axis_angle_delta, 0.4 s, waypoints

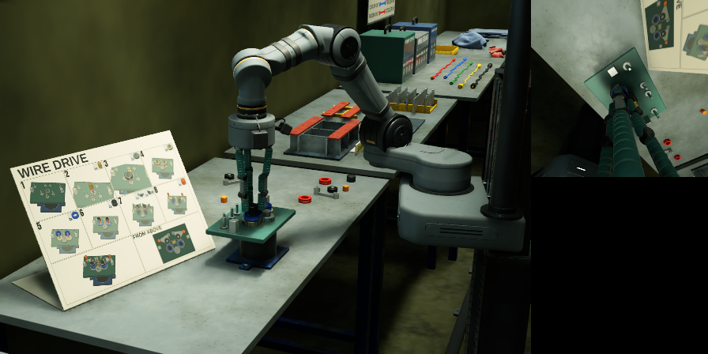R 481 222 142, 0 -1 -100, 100 -6 0, 27. Base. Camera 181 1736 699, 17 -94 -31, -98 -18 1

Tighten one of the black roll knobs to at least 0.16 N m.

position: 0.1 0.0 0.0; rotation: 0.00 -0.01 -1.00 52.0; gripper: 1.7
base: 0.0 0.0 -0.1
